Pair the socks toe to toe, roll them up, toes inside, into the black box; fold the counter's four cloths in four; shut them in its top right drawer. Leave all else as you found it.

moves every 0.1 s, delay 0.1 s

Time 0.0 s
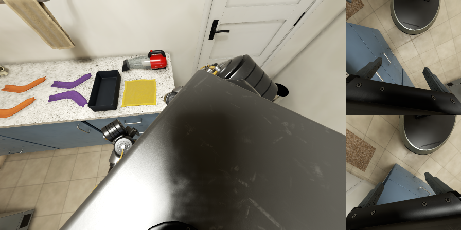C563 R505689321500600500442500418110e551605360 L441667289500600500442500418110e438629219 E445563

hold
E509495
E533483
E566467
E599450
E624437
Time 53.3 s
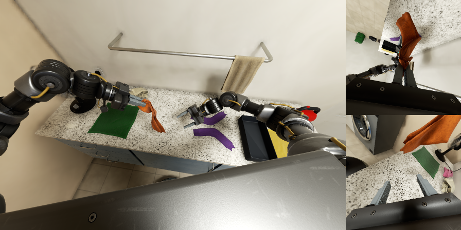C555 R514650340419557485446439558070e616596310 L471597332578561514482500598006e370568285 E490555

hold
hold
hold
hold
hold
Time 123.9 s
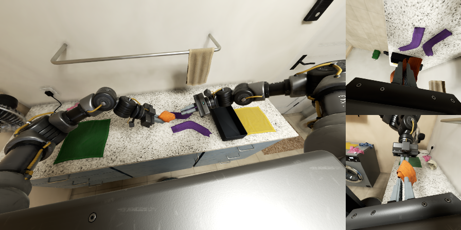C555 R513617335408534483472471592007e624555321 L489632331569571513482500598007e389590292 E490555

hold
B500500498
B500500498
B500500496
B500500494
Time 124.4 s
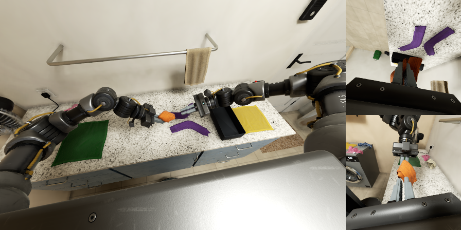C555 R513617335408534483472471592007e624555321 L489632331569571513482500598007e389590292 E490555

B500500491
B500500489
B500500487
B500500486
B500500485
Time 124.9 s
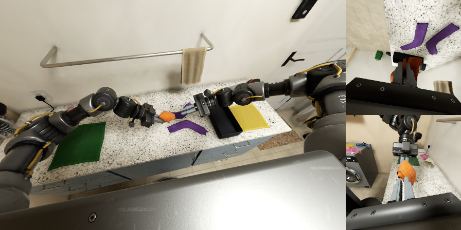C555 R513617335408534483472471592007e624555321 L489632331569571513482500598007e389590291 E490555

B500500484
B500500483
B500500483
B500500483
B500500484
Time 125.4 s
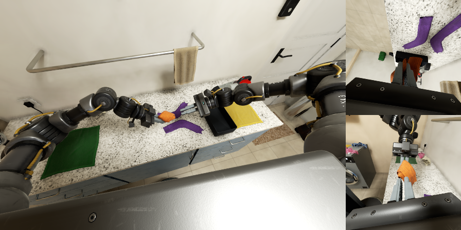C555 R513617335408534483472471592007e625555320 L489632331569571513482500598007e389590292 E490555

B500500486
B500500488
B500500489
B500500491
B500500493
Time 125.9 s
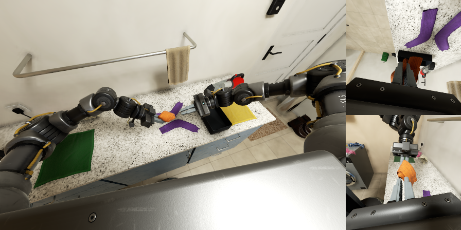C555 R513617335408534483472471592007e624555321 L489632331569571513482500598007e389590292 E490555

hold
B500500498
B500500498
B500500496
B500500494
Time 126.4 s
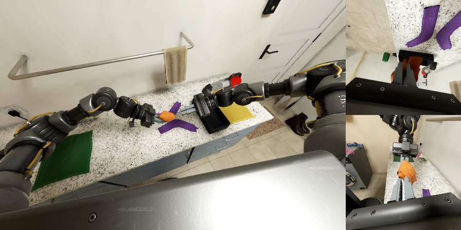C555 R513617335408534483472471592007e624555321 L489632331569571513482500598007e389590291 E490555

B500500492
B500500489
B500500487
B500500486
B500500485
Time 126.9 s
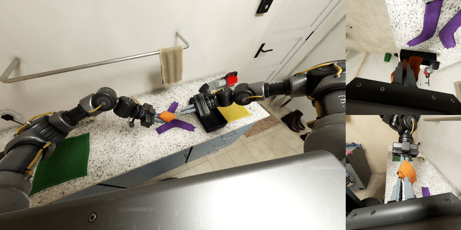C555 R513617335408534483472471592007e624555320 L489632331569571513482500598007e389590291 E490555

B500500484
B500500483
B500500483
B500500484
B500500484
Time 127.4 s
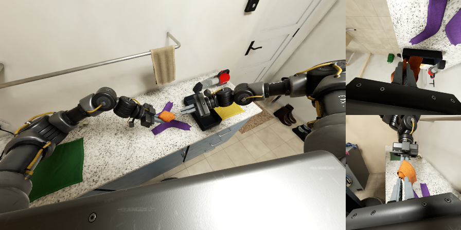C555 R513617335408534483472471592007e624555320 L489632331569571513482500598006e389590291 E490555

B500500485
B500500487
B500500490
B500500492
B500500493
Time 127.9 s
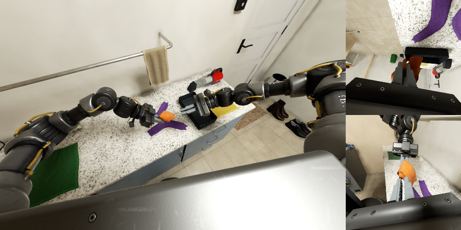C555 R513617335408534483472471592007e624555321 L489632331569571513482500598006e389590292 E490555

hold
B500500498
hold
B500500497
B500500494
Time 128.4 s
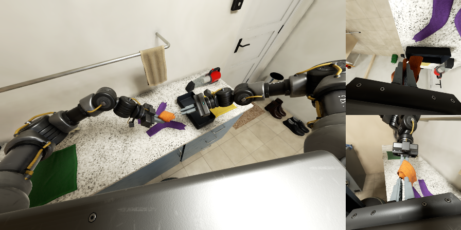C555 R513617335408534483472471592007e624555321 L489632331569571513482500598006e389590291 E490555

B500500492
B500500490
B500500488
B500500487
B500500486
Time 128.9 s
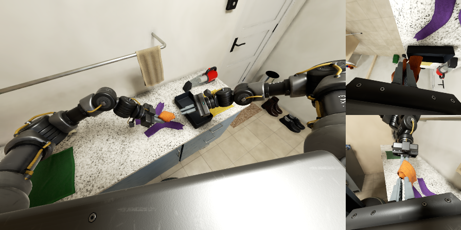C555 R513617335408534483472471592007e624555321 L489632331569571513482500598006e389590291 E490555

B500500485
B500500484
B500500483
B500500483
B500500483
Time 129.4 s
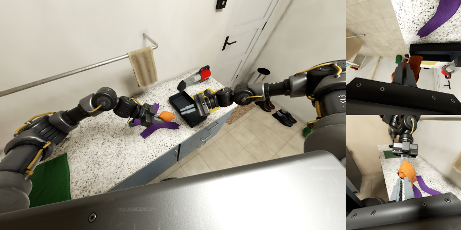C555 R513617335408534483472471592007e624555321 L489632331569571513482500598006e389590291 E490555

B500500483
B500500484
B500500485
B500500487
B500500488
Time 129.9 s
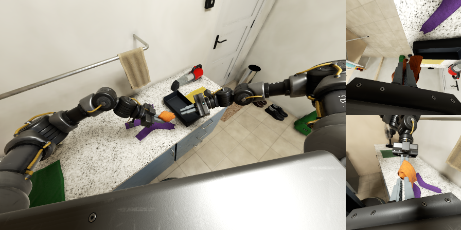C555 R513617335408534483472471592007e624555321 L489632331569571513482500598006e389590292 E490555

B500500490
B500500492
B500500494
B500500496
hold
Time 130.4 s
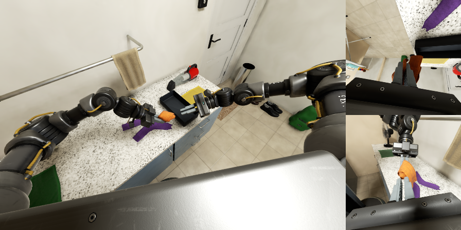C555 R513617335408534483472471592007e624555321 L489632331569571513482500598006e389590291 E490555

B500500499
B500500497
B500500495
B500500492
B500500490
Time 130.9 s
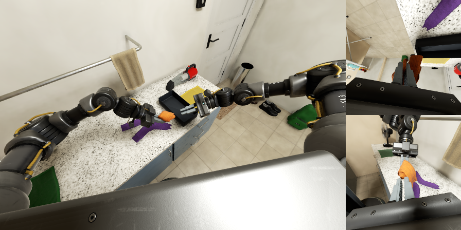C555 R513617335408534483472471592007e624555321 L490632331569571513482500598006e389590291 E490555

B500500488
B500500487
B500500486
B500500485
B500500483
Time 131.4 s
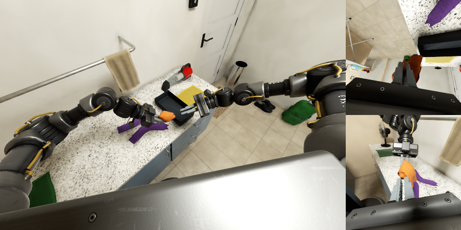C555 R513617335408534483472471592007e624555321 L489632331569571513482500598006e389590291 E490555

B500500483
B500500483
B500500484
B500500483
B500500485
